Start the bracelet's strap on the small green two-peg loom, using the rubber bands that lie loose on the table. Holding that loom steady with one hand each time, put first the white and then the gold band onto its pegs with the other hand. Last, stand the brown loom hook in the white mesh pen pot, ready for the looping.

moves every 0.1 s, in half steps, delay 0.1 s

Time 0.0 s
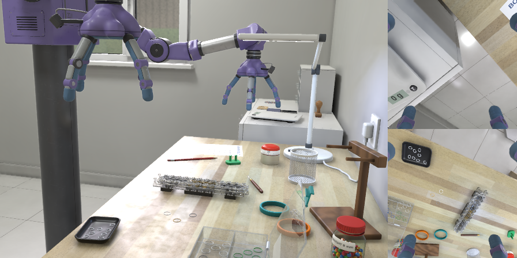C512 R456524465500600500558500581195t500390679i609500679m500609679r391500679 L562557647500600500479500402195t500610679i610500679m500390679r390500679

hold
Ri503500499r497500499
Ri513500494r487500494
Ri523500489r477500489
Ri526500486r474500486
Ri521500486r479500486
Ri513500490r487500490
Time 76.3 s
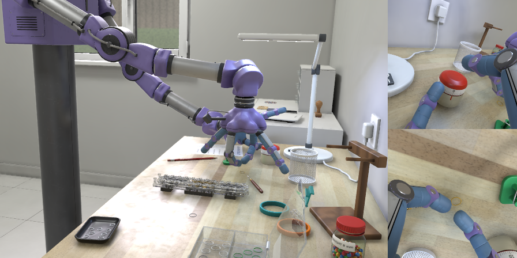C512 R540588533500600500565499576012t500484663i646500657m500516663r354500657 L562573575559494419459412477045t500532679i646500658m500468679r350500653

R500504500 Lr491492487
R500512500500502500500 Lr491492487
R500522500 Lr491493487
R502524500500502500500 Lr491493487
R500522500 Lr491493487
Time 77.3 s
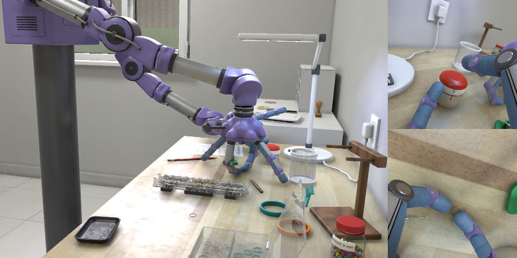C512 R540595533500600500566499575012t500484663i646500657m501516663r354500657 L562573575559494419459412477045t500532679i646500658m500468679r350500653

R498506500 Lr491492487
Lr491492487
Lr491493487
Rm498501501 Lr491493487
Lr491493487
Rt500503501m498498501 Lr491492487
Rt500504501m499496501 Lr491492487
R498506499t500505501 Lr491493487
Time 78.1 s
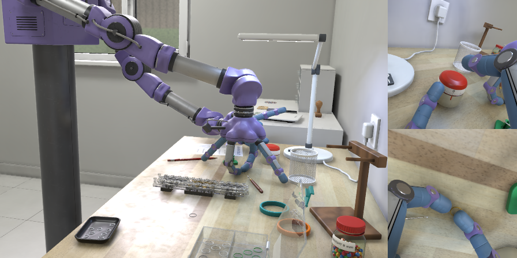C512 R540595533501600500566499575010t500485662i646500657m501515662r354500657 L562573575559494419459412477045t500532679i646500658m500468679r350500653

Rt500505500m499500500 Lr491493487
Rt500505500m499501500 Lr491493487
Rt500505500 Lr491493487
Rt500504500 Lr491492487
Rt500504501 Lr491492487
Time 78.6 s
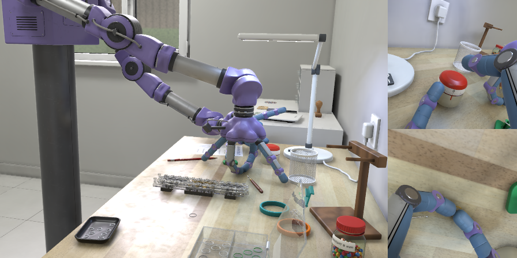C512 R540595533501600501566499575001t500494663i646500657m501515663r354500657 L561573575559494419459412477045t500532679i646500658m500468679r350500653

Rt500501498i499500501m499496498r501500501 Lr491493487
Rt500503495i495500505m499490494r507500506 Lr491493487
Rt500506493i493500506m499485490 Lr491493487
R498502499i491500507r508500506 Lr491492487
R500496500i491500507m499489492r508500506 Lr491493487
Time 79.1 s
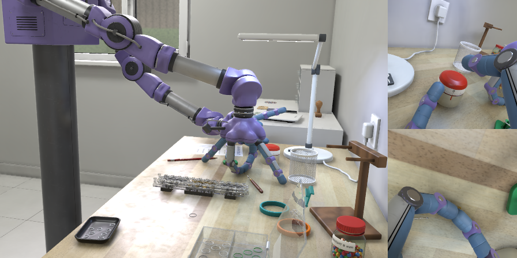C512 R540596533501600501566499575000t500497661i642500662m501511661r359500662 L562573575559494419459412477045t500532679i646500658m500468679r350500653

R500492500i491500506r508500506 Lr491493487
R500486500i493500505r508500506 Lr491493487
R500480500r508500505 Lr491492487
R502472500r508500505 Lr491492487
R502470500r508500505 Lr491492487
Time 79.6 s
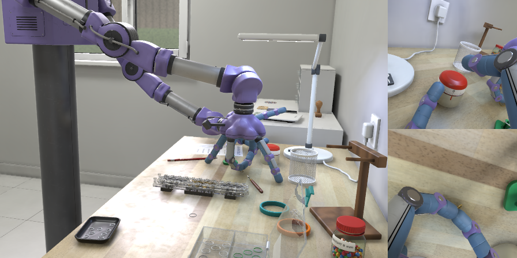C512 R539592533500600501566499575000t500497661i627500672m501511661r369500669 L562573575559494419459412477045t500532679i646500658m500468679r350500653

R502468500i503500498r509500505 Lr491493487
R500476500 Lr491493487
Ri503500498r505500502 Lr491493487
Rr504500502 Lr491492487
R502500500r504500501 Lr491492487
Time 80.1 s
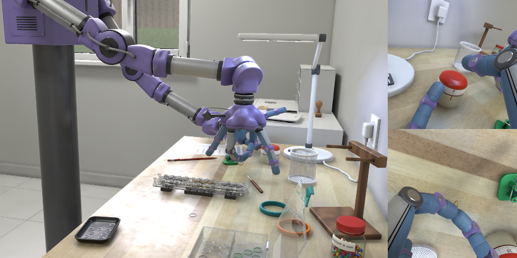C512 R539586533500600500566499575000t500497661i626500673m501511661r381500676 L562573575559494419459412477045t500532679i646500658m500468679r350500653

Rr503500501 Lr491493487
R499498504500504500500 Lr491493487
R490494519500512500500 Lr491493487
R485492530501518498500 Lr491492487
R488496536507520488500 Lr491492487
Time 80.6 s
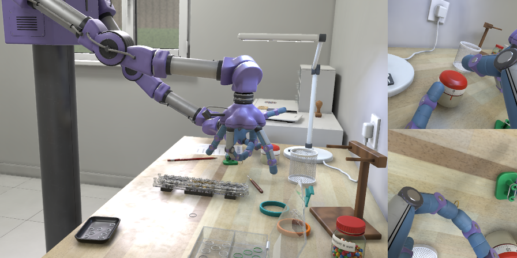C512 R539585534501600500569499573000t500497661i626500673m501511661r385500677 L562573575559494419459412477045t500532679i646500658m500468679r350500653

R492496537513520478500 Lr491493487
R488490538514518472500 Lr491493487
R487482542510518473500 Lr491493487
R488476554506522482500 Lr491492487
R498478560503524495500 Lr491493487
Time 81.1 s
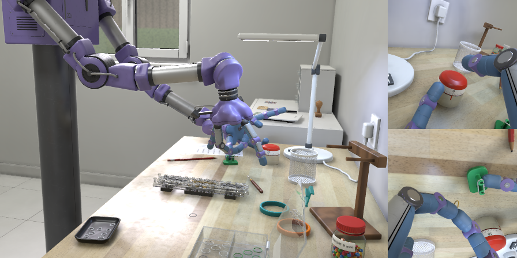C512 R536582544520598507578480559000t500497661i626500673m501511661r385500677 L562573575559494419459412477045t500532679i646500658m500468679r350500653

R514494550500520510500 Lr491493487
R526508533499514521500 Lr491493487
R527510518499508523500 Lr491493487
R517506510500504516500 Lr491492487
Lr491492487
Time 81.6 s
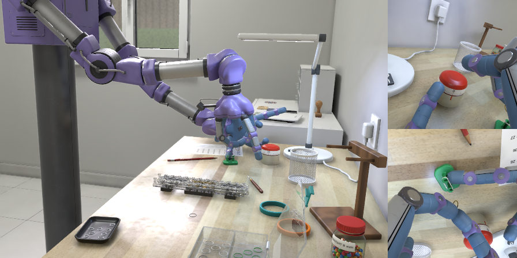C512 R539581555512599505588487545000t500497661i626500673m501511661r385500677 L562573575559494419459412477045t500532679i646500658m500468679r350500653

R502502501500500502500 Lr491492487
Lr491493487
Lr491493487
Lr491493487
R500506498 Lr491492487
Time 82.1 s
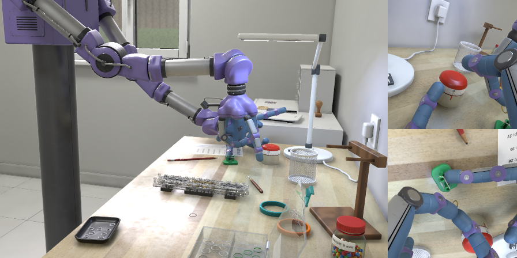C512 R540581556509599505589490545000t500497661i626500673m501511661r385500677 L562573575559494419459412477045t500532679i646500658m500468679r350500653

R497514497499502502500 Lr491492487
R495520495499504502500 Lr491492487
R493518498499508502500 Lr491493487
R489514498500510502500 Lr491493487
R489508498500512500500 Lr491493487
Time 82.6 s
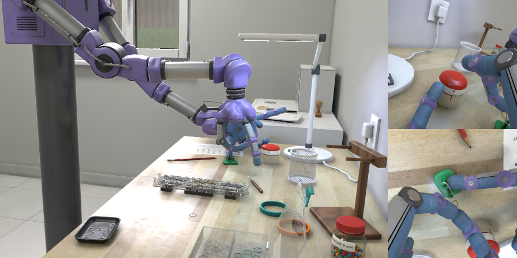C512 R539585555507600504591492541000t500497661i626500673m501511661r385500677 L562573575559494419459412477045t500532679i646500658m500468679r350500653

R487506497500514500500 Lr491492487
R485504499500512500500 Lr491492487
Lr491493487
R496502501500502500500 Lr491493487
R500502500 Lr491493487
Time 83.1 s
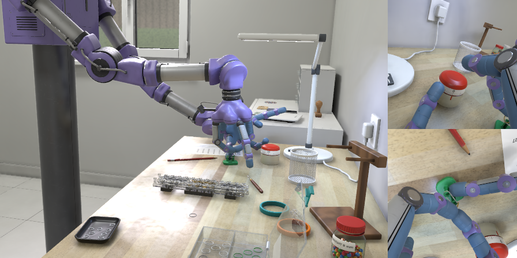C512 R536585555508600503594491533000t500497661i626500673m501511661r385500677 L562573575559494419459412477045t500532679i646500658m500468679r350500653

Lr491492487
Lr491492487
R500500498 Lr491492487
R495502497500502500500 Lr491493487
R491504498500504500500 Lr491493487
R491506498 Lr491493487
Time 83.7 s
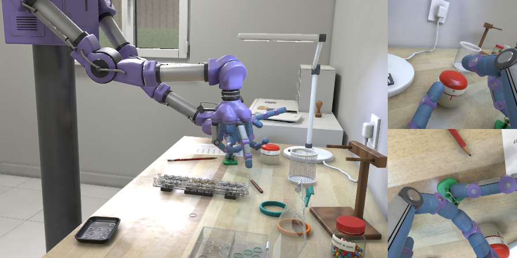C512 R535586555508600503594491532000t500497661i626500673m501511661r385500677 L562573575559494419459412477045t500532679i646500658m500468679r350500653

R492506500 Lr491492487
R492508500 Lr491492487
R492508500 Lr491492487
Lr491493487
Lr491493487
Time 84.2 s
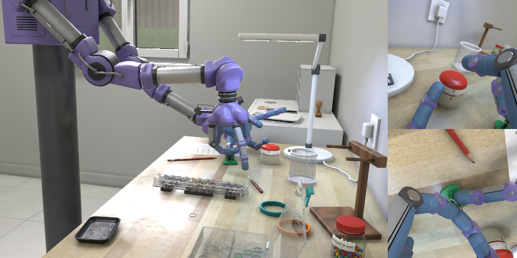C512 R533587555508600503595491531000t500497661i626500673m501511661r385500677 L562573575559494419459412477045t500532679i646500658m500468679r350500653

Lr491493487
Lr491492487
Lr491492487
R498502500 Lr491493487
R496502499500496500500 Lr491493487
R494502499501494498500 Lr491493487
R491502498502496493500 Lr491492487
R491504498505498486500 Lr491492487
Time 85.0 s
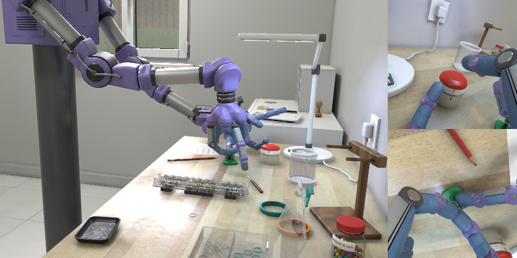C512 R532588554509599504594490534000t500497661i626500673m501511661r385500677 L562573575559494419459412477045t500532679i646500658m500468679r350500653

R491502498506498482500 Lr491493487
R491504496506498482500 Lr491493487
R493504496506500482500 Lr491493487
R495506495508500482500 Lr491492487
R495504497508500482500 Lr491492487
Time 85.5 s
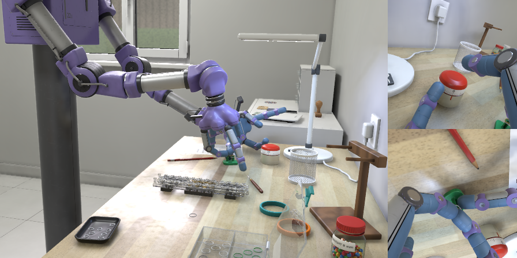C512 R530588554525597509590474534000t500497661i626500673m501511661r385500677 L562573575559494419459412477045t500532679i646500658m500468679r350500653

R497504497505500488500 Lr491493487
Lr491493487
R500500500 Lr491493487
Lr491492487
Lr491492487
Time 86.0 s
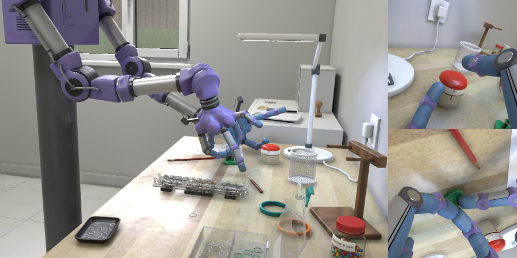C512 R530588554531594512588467533000t500497661i626500673m501511661r385500677 L562573575559494419459412477045t500532679i646500658m500468679r350500653

R502500500 Lr491493487
R506500499498502507500 Lr491493487
R511498495494504516500 Lr491493487
R515498494492506518500 Lr491492487
R513498495494506518500 Lr491492487
R510502498495504515500 Lr491492487
